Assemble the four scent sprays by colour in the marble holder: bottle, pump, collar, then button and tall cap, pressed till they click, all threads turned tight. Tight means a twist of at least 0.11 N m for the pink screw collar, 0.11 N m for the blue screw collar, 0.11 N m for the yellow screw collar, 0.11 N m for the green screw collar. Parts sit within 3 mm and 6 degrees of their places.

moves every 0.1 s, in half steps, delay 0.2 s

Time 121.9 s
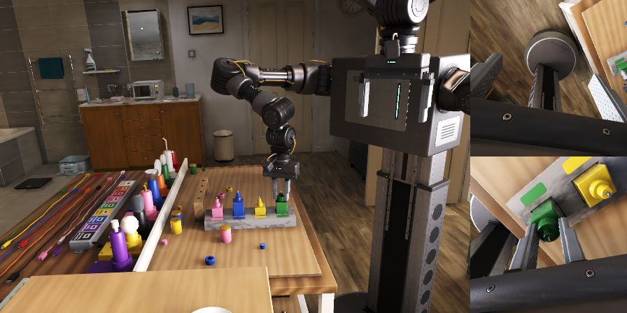C518 R533627510499600500408500540026e492527542 L581545427500600500428500570110e639464401

R500500500500502500513
hold
hold
hold
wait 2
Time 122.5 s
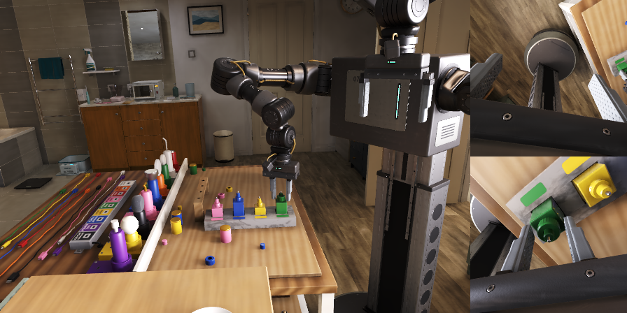C518 R533627510499600500409500541039e492527542 L581545427500600500428500570110e639464401

R500486502
R500460502
R491436515500494500490
R478426538500484500500
R462438566500474500500e490444603
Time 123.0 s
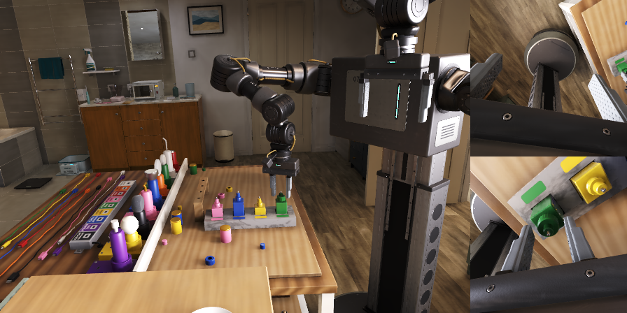C518 R532623510499600500409500541039e492524543 L581545427500600500428500570110e639464401

R449464592500468500500e487470632
R440492607500466500500e489498650
R437508611500466500500e496518659
R437516609502466500500e506528656
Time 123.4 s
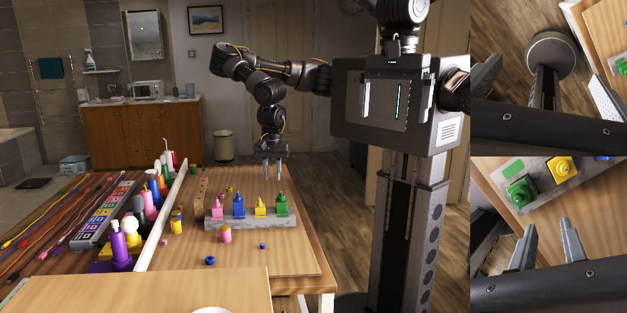C518 R527613521499600499404500527029e491514560 L581545427500600500428500570110e639465401

R437520609502464500500e518534657
R438522607502464500500e529534650
R439524611500464502500e543536646
R438522607500466502500
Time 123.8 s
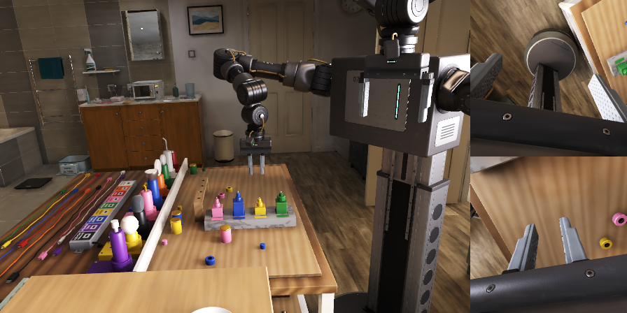C518 R513616544500600500400500502029e491519590 L581545427500600500428500570110e639464401

R438522607500466502500
R438522607502466500500
R439522609500464500500
R438520607500464502500
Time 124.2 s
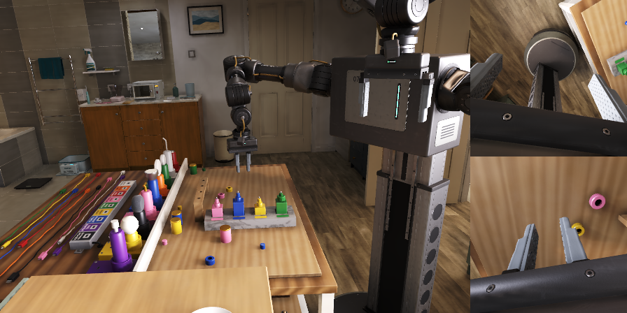C518 R501620565500600499402500480029e501526617 L581545428500600500428500570110e639464401

R438522607500464502500
R436522607502466502500
R437522609502466502500
R436520607500466502500
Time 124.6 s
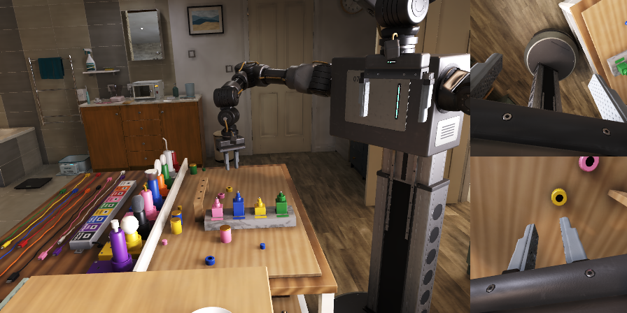C518 R490625585500600499409500458029e513533635 L581545427500600500428500570110e639464401

R436520607500464502500
R436522607500464502500
R436522607502464502500
R434522605502464502500
